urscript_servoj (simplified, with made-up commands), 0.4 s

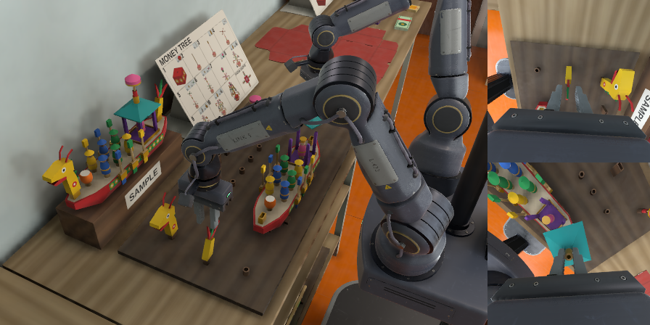R joints -1 17 13 108 -26 63 -24, 406 -179 978, 0 0 -100, 79 -61 0, 15. L joints -12 30 -27 92 -8 56 82, 487 301 929, 1 0 -100, 100 -1 1, 25. Torso joints 488. Base. Camera 81 943 1746, 33 -68 -65, -90 -44 0
right: servoj([-0.0253, 0.2967, 0.2318, 1.8901, -0.4621, 1.0974, -0.4205])
right: rq_move(220)
left: servoj([-0.2052, 0.5264, -0.4669, 1.6129, -0.1350, 0.9775, 1.4391])
left: rq_move(196)
set_torso([0.488])
set_base([0.000, 0.000, 0.0000])

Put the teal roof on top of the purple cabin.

right: servoj([-0.1289, 0.4034, 0.3383, 1.8511, -0.5028, 1.1239, -0.5984])
right: rq_move(228)
set_base([0.000, 0.000, -0.0002])
